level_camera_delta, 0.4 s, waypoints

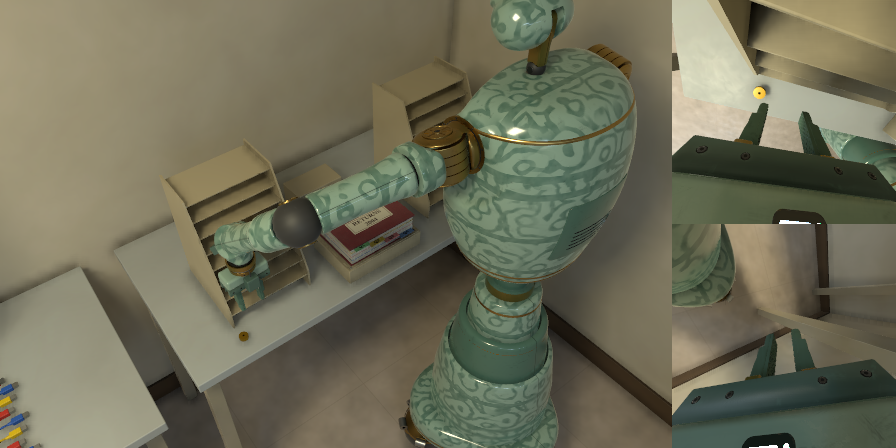R 534 1449 1335, -31 85 42, -50 -52 69, 22. L -279 1153 964, 1 100 0, 79 -1 61, 44. Base. Camera 2041, -4 69 73, 100 6 0

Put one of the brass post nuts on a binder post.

R500500500 L469537464499474501500 B500500500
